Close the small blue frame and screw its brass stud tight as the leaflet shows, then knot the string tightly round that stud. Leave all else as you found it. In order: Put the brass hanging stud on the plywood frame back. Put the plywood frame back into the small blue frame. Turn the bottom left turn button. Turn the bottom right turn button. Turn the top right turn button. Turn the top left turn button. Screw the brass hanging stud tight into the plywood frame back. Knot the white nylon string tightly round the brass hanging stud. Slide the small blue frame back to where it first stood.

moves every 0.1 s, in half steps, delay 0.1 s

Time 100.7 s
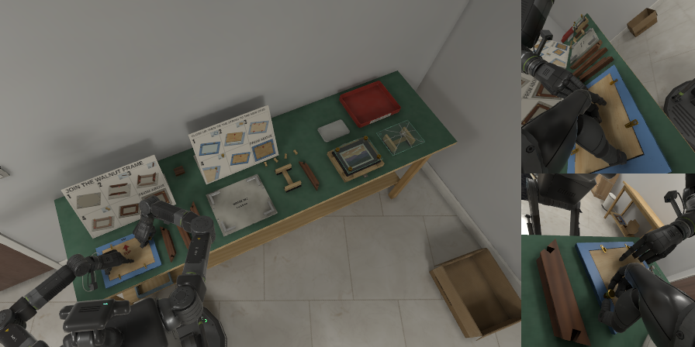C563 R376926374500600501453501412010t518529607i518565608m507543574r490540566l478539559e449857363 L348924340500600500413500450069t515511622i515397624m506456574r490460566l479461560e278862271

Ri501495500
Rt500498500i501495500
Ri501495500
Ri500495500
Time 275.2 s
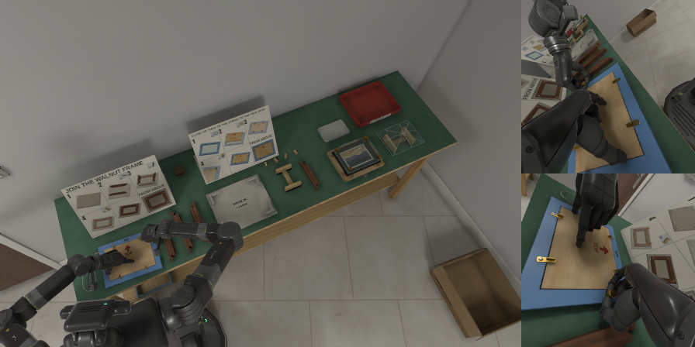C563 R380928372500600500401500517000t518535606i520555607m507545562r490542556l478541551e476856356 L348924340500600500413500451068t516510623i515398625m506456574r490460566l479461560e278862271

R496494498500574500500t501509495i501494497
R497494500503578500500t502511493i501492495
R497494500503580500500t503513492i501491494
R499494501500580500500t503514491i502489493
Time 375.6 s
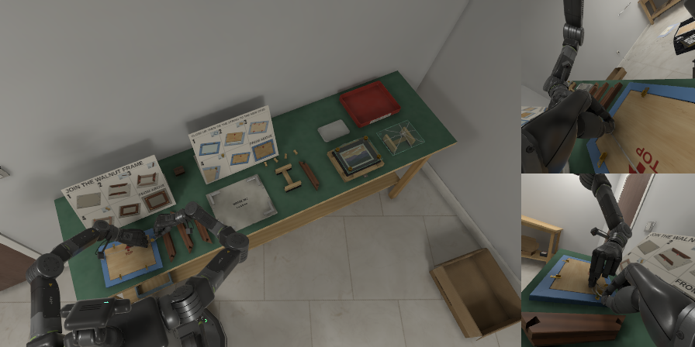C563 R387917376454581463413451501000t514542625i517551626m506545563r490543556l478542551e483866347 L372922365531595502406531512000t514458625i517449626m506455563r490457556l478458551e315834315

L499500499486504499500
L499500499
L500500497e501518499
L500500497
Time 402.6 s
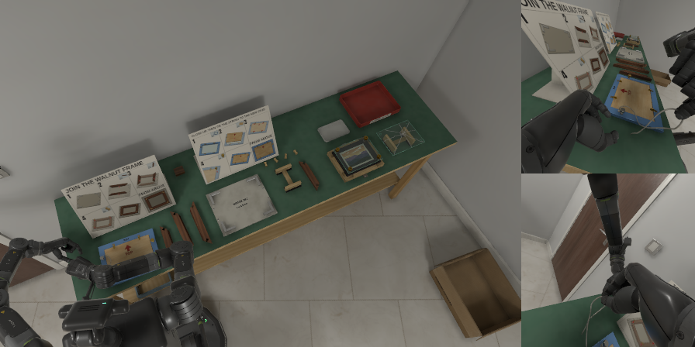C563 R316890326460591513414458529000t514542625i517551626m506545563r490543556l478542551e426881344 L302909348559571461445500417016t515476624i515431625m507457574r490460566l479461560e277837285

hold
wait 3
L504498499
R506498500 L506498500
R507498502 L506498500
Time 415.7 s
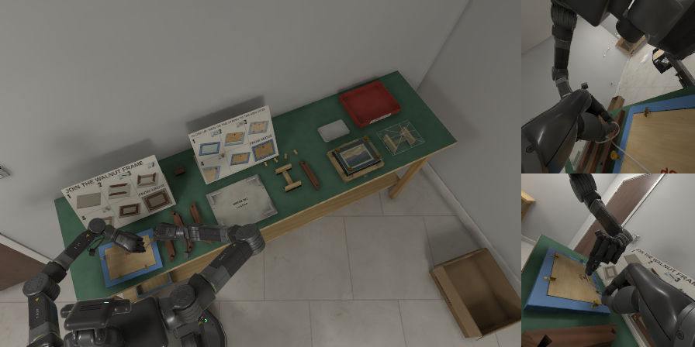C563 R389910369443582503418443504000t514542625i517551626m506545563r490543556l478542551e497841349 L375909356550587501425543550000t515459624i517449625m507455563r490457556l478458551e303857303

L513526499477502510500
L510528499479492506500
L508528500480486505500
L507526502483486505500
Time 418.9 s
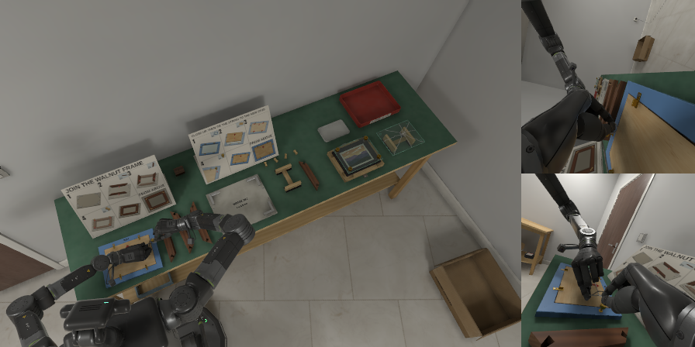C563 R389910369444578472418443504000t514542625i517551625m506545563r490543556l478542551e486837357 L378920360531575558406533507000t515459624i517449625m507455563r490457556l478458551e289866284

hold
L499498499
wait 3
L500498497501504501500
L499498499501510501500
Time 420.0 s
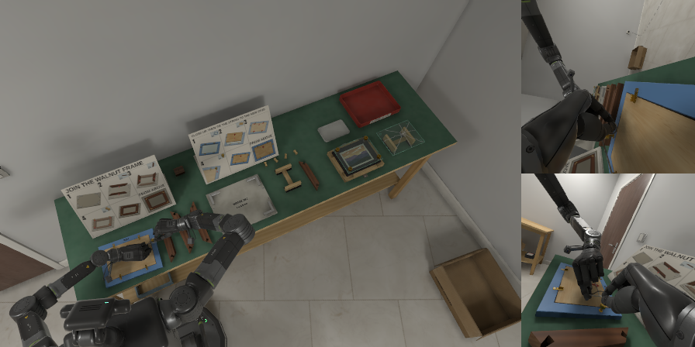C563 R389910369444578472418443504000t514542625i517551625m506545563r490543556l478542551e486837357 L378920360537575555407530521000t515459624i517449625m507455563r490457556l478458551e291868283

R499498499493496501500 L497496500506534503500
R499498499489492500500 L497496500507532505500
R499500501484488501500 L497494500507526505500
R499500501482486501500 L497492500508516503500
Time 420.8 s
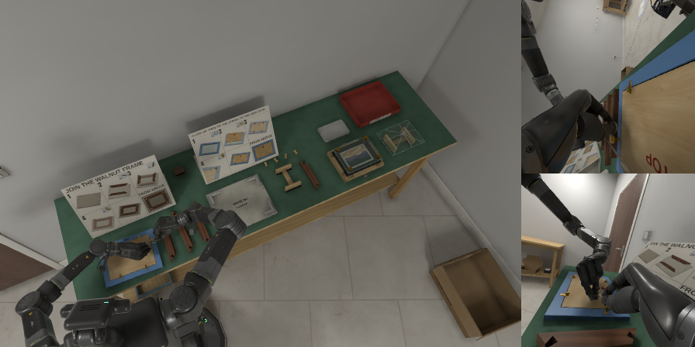C563 R389910370449570451418443504000t514542625i517551625m506545563r490543556l478542551e478839361 L377919361548571551415523548000t515459624i517449625m507455563r490457556l478458551e295869288

R499500499484490501500
R499498499490492501500 L499496499506498500500
L499496499
R499498499
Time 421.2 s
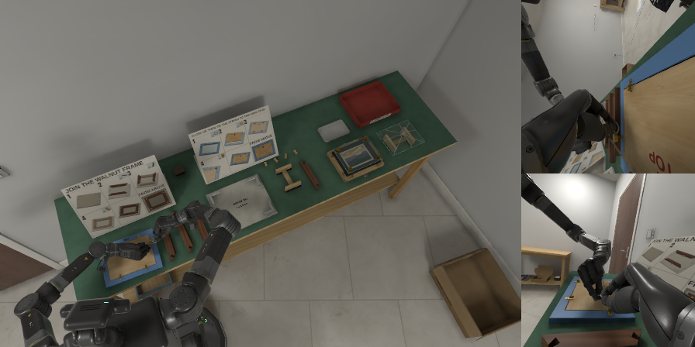C563 R389910370452565441418442504000t514542625i517551625m506545563r490543556l478542551e472842363 L377918361548568555415521548000t515459624i517449625m507455563r490457556l478458551e294869286

hold
hold
hold
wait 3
L500498497503500497500
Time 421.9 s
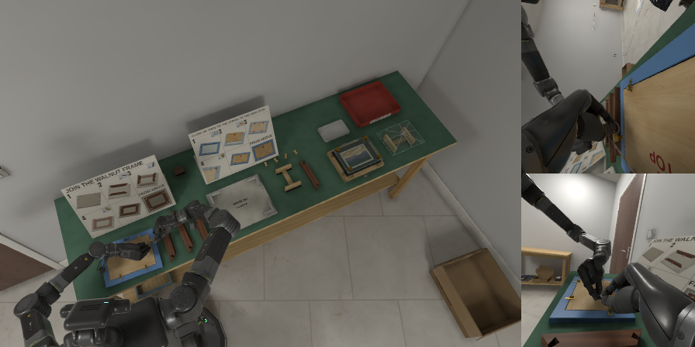C563 R389910370452565441418442504000t514542625i517551625m506545563r490543556l478542551e471842363 L377918361548568556415521548000t515459624i517449625m507455563r490457556l478458551e294869286

L500498497506498497500
L499498499511494498500
L499496499516490496500
L500496497519488494500
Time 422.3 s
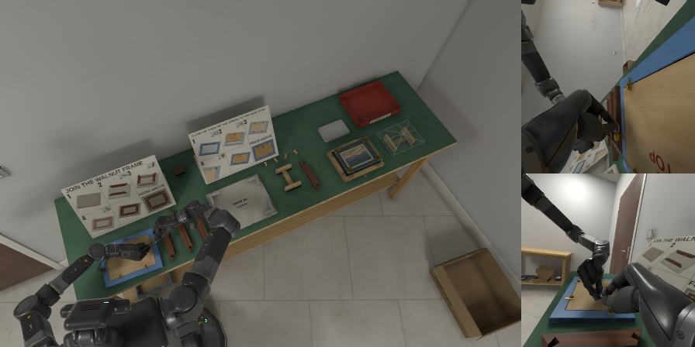C563 R389910370452565441418442504000t514542625i517551625m506545563r490543556l478542551e471842363 L377917361547564561413519546000t515459624i517449625m507455563r490457556l478458551e293871283

L501496499519486494500
L501496499514482495500
L501496499510478496500
L500498500504474499500
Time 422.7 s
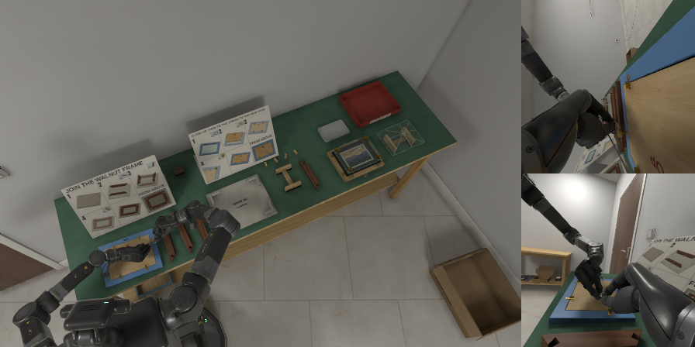C563 R389910370452565441418442504000t514542625i517551625m506545563r490543556l478542551e471842363 L378917362542556571410518539000t515459624i517449625m507455563r490457556l478458551e292874279

L501498499501470499500
L503496500499466499500
L504494499497466497500
L504492499497470497500
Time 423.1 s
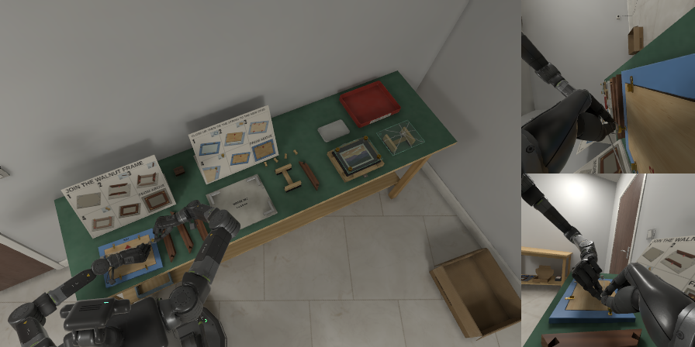C563 R389910370452565441418442504000t514542625i517551625m506545563r490543556l478542551e471842363 L378916363525556579403519517000t515459624i517449625m507455563r490457556l478458551e288869280

L503492500499472496500
R500498497504502499500 L497496500499472499500
R502496496510506499500 L497498500497472500500
R500494494516512499500 L497498500497474500500
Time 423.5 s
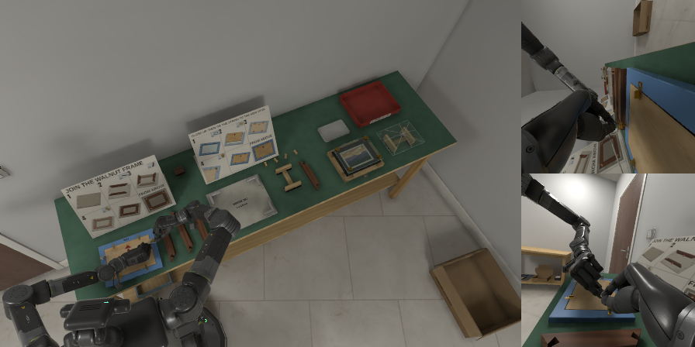C563 R389910370452566442418443503000t514542625i517551625m506545563r490543556l478542551e472842363 L377916363513556582402521501000t515459624i517449625m507455563r490457556l478458551e288854291

R500494494523516498500 L497498500496478498500
R500494492528520498500 L497498500494484497500
R500494492531522499500 L496496501494490497500
R500496492530522500500 L496496501494492497500
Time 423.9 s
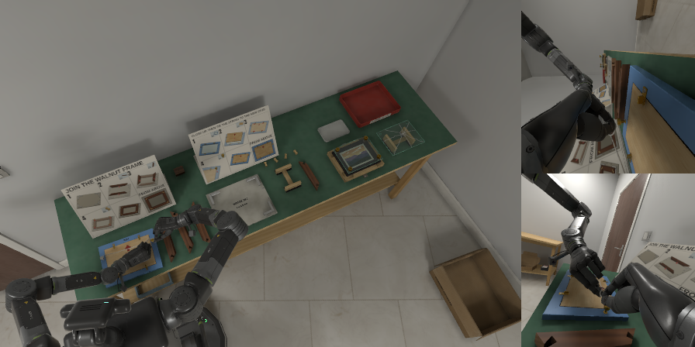C563 R389910369447574459418443504000t514542625i517551625m506545563r490543556l478542551e479839360 L377916364503559581403522487000t515459624i517449625m507455563r490457556l478458551e290850296

R498496491530522500500 L496496501494494497500
R498498491531520499500 L496498501494494497500
R499496493531520499500 L496498501494494497500
R502496493526518498500 L497496500494494497500
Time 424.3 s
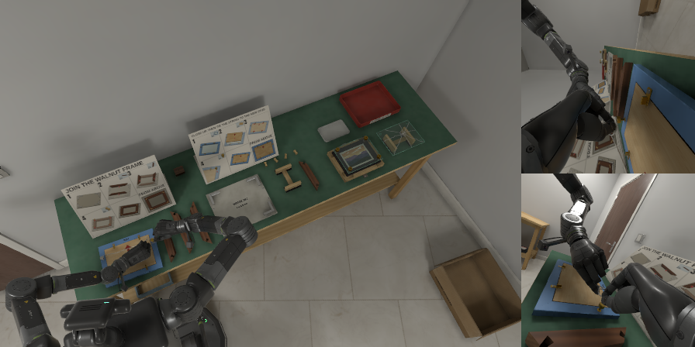C563 R388910369443581486418443504000t514542625i517551625m506545563r490543556l478542551e491839354 L376916364500562578405523482000t515459624i517449625m507455563r490457556l478458551e291848297

R502498493517512498500 L497496500
R500498494510508499500 L499496499499498499500
L499498499
hold
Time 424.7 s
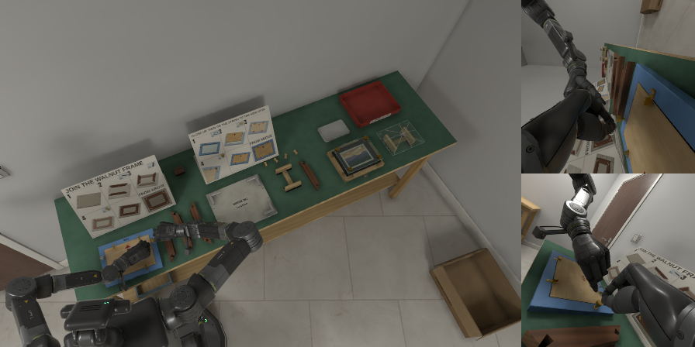C563 R389910369443582496418443504000t514542625i517551625m506545563r490543556l478542551e494840351 L375916365499564577405524479000t515459624i517449625m507455563r490457556l478458551e291848297

L499498499
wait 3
R497500500 L499500499500498500500
R496504501500498497500 L499504499e505498506
R493508504499498496500 L497508500500496500500
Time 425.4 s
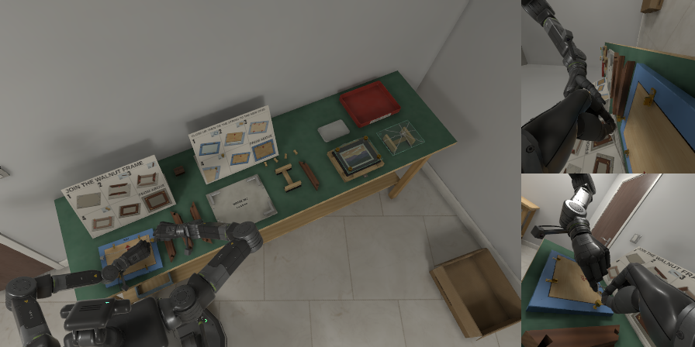C563 R388910369443582496418443504000t514542625i517551625m506545563r490543556l478542551e494840351 L375916365499564577405524479000t515459624i517449625m507455563r490457556l478458551e291848297

R493512507499498493500 L496510501500494500500
R490516509499498490500 L496514501499494499500
R490520509500498489500 L496516501497494500500
R490520507503500489500 L496514501499494501500
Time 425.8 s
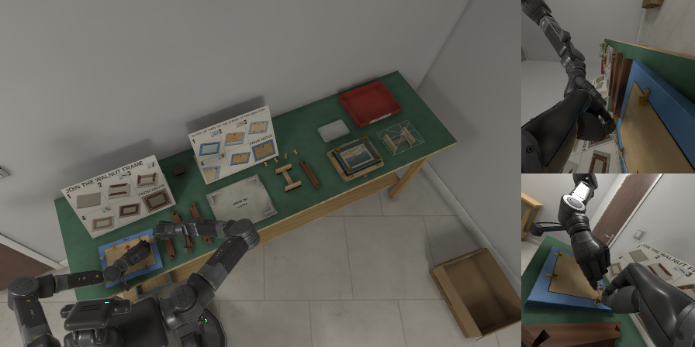C563 R387914371448585494414448503000t514542625i517551625m506545563r490543556l478542551e490840354 L375919366496565576406524475000t515459624i517449625m507455563r490457556l478458551e292850298

R494522503506502489500 L496512501
R496522501510504491500 L496510498501496501500
R496524498513506491500 L496508498
R496522498513506491500 L496506498501498501500
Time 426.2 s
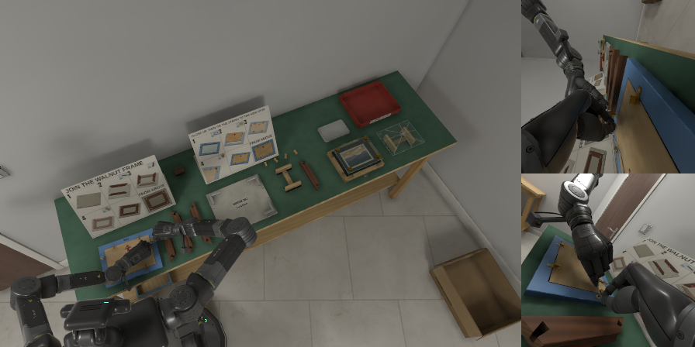C563 R386919373454589499411454503000t514542625i517551625m506545563r490543556l478542551e488841355 L374921366494565576407523472000t515459624i517449625m507455563r490457556l478458551e293851298

R497518500513506491500 L496506498501500504500
R496512504514506492500 L494504497501502504500
R494508508516504494500 L494502497501504504500
R494502511514502495500 L494500497501504504500
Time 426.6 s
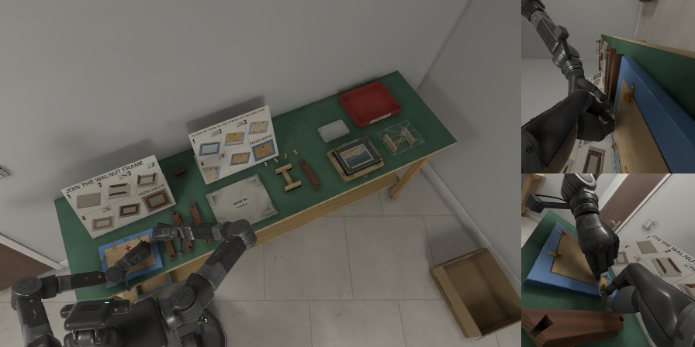C563 R386922374459591509409459502000t514542625i517551625m506545563r490543556l478542551e488844354 L373923366492564576406521473000t515459624i517449625m507455563r490457556l478458551e294852298

R492500512513502496500 L494498497501504504500
R494500508510502496500 L496498498500504503500
R496500504507502496500 L496498498501504501500
R496498501504500499500
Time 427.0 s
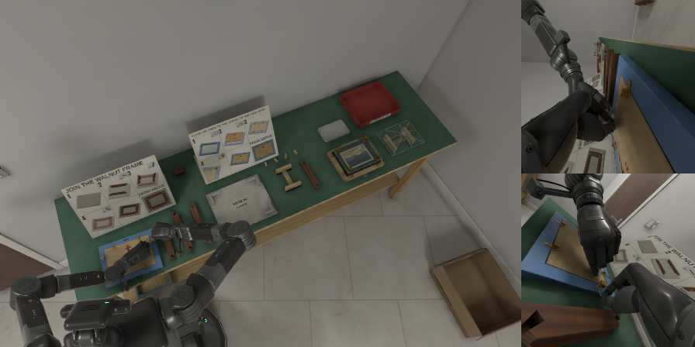C563 R385923376462591517408461500000t514542625i517551625m506545563r490543556l478542551e488846354 L372923366493563577405519476000t515459624i517449625m507455563r490457556l478458551e293851298

hold
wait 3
Rt502511496i501490496m500500501r500500501l500500501
Rt502504498i500497498m500499505r500499502l500500503
Rt501496500i499504500m500498510r500499505l500499505
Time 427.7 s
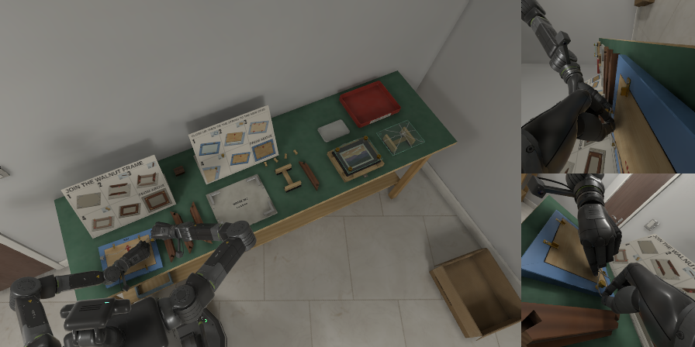C563 R385923377462591517408461500000t513542624i517551625m506545563r490543556l478542551e488846354 L372923366494563577405519476000t515459624i517449625m507455563r490457556l478458551e293851298

Rt501493500i499507500m500500508r500498505l501498504
Rt502493500i499507500m500500503l500499503
Rm500500502r500500502
Rt501499500i500502500r500500502l500500502
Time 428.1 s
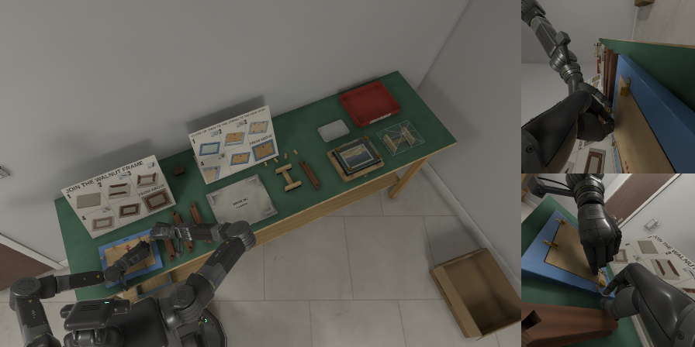C563 R385923377462591517408461500001t515535624i516558625m506544572r490541562l478540556e488846354 L372923366494563577405519476000t515459624i517449625m507455563r490457556l478458551e293851297

Rm500500502r500500502
Rt500501500m500500501r500500502
Rr500500502l501500501
hold
Ri500499500r500499501
Rr500499501l500499501
R500496497
R500494497
R497490497501498499500
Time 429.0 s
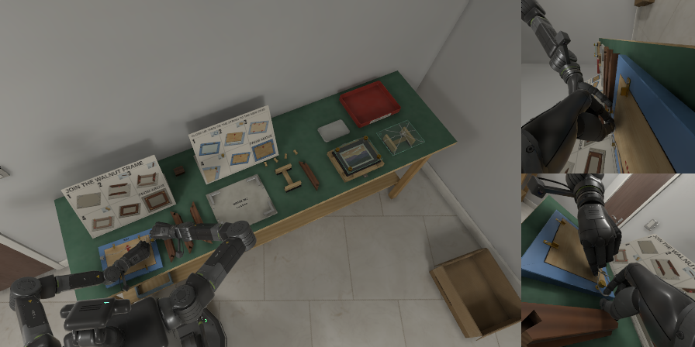C563 R385923377462591517408461500001t515535624i516558625m506544574r490540566l478539559e488846354 L372923366494563577405519476000t515459624i517449625m507455563r490457556l478458551e293851298

R494486500501494499500
R493478501504490499500
R491474502504486502500
R494472503503484503500t500498500i500502500 L499496499500498500500
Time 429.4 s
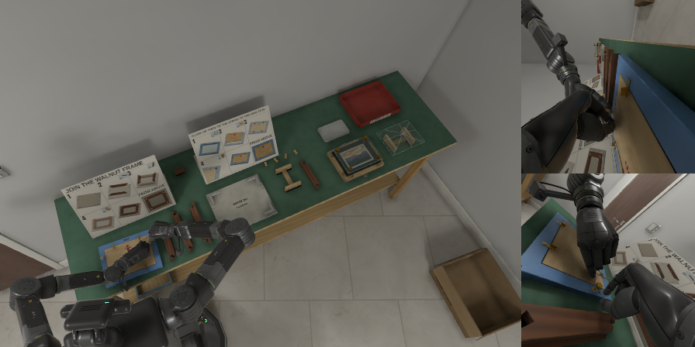C563 R383920377461590517408462493000t515535624i516558625m506544574r490540566l478539560e486842356 L372923366494563577405519476000t515459624i517449625m507455563r490457556l478458551e293851298

R493474504501482504500 L499496499501496501500
R494476505500482503500 L500496497501494501500
R493482504501482501500 L500498497501490501500
R491488505501484501500 L499496499503486503500e514498512
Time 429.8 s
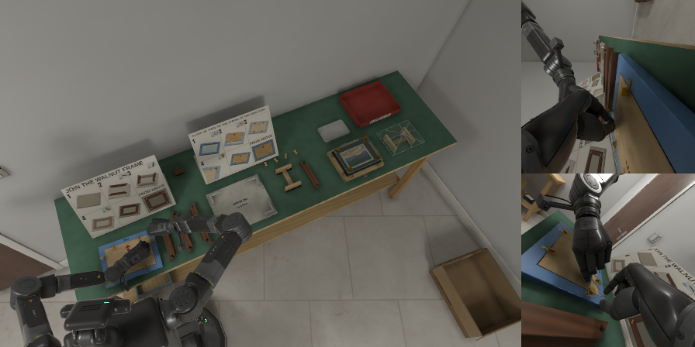C563 R382915378457589513410460482003t515534624i516560625m506544574r490540566l478539560e483836359 L372923366490563577406519472000t515459624i517449625m507455563r490457556l478458551e294851298

R491492505500486500500i499501500 L499496499504484502500
R491492505500486500500e471484516 L499496499504484502500
R493494504500486500500e472486514 L497498497503484503500
R491494502500488500500e474486513 L497496497503486503500
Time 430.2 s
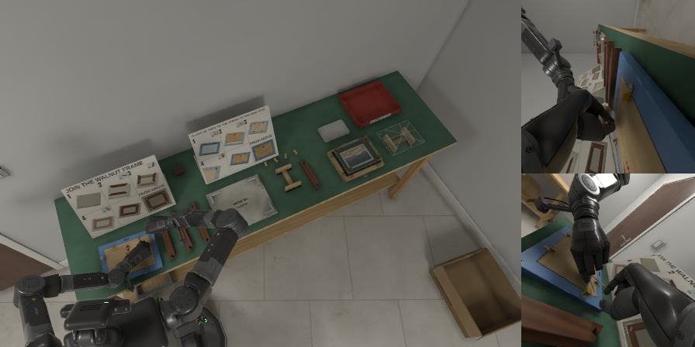C563 R381915379456589509412459474003t515534624i516560625m506544574r490540566l478539560e479834361 L372922367482561577408518464000t515459624i517449625m507455563r490457556l478458551e296852300

R491494505500488500500e477492510 L499498499503490503500
R491492505500486500500i500501501e478496509 L499498499501492501500
R491492505499486501500e478498509 L499498499501496501500
R490494504499488501500e474496510
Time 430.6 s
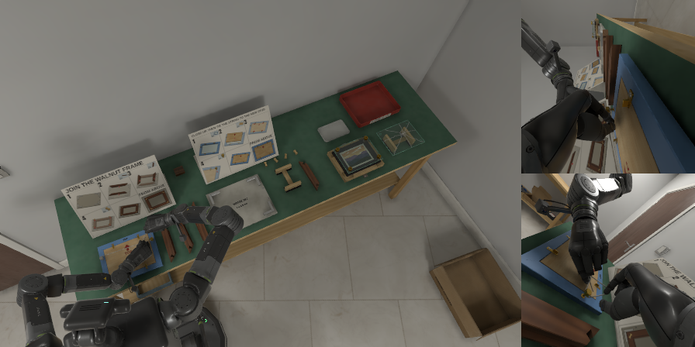C563 R380914380455589505415459467004t515534624i516560626m506544574r490540566l478539560e475832363 L371922367476560576411517458000t515459624i517449625m507455563r490457556l478458551e298853301

R490494504501488501500i499500500
R491492502501488501500
R496496501500490500500 L499498496
R497498500
